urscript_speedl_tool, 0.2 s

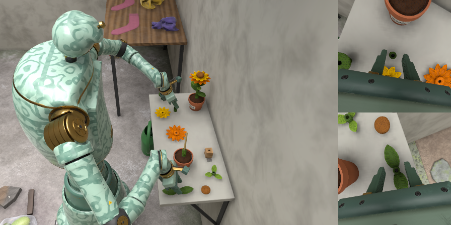R 94 1084 628, 44 90 -1, -3 0 -100, 44. L 85 1073 1126, 42 90 14, 32 0 -95, 36. Base. Camera 1131, 3 71 70, 100 -5 0

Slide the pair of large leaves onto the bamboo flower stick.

speedl(in_tool([0.000, 0.002, 0.003, 0.00, 0.00, 0.00]), a=5) # right
rq_move(152) # right
speedl(in_tool([0.000, 0.000, 0.000, 0.00, 0.00, 0.00]), a=5) # left
rq_move(173) # left
set_base([0.000, 0.000, 0.00])
